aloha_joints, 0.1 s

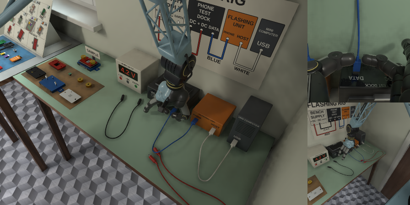R joints 22 52 16 104 -17 22 -100, 727 -86 31, 9 9 -99, -23 97 7, 11, tips 0 -18 158, 30 95 177, 0 16 159, -30 95 176. Torso joints 580. Camera 248 -457 676, 52 50 -69, 71 -70 3
[0.389, 0.910, 0.283, 1.809, -0.295, 0.390, -1.752, 0.07, 0.000, -0.018, 0.158, 0.030, 0.095, 0.177, 0.000, 0.016, 0.159, -0.030, 0.095, 0.176, 0.580]

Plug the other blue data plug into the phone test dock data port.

[0.388, 0.910, 0.282, 1.807, -0.296, 0.392, -1.752, 0.06, 0.000, -0.018, 0.158, 0.030, 0.110, 0.167, 0.000, 0.015, 0.159, -0.030, 0.110, 0.167, 0.580]
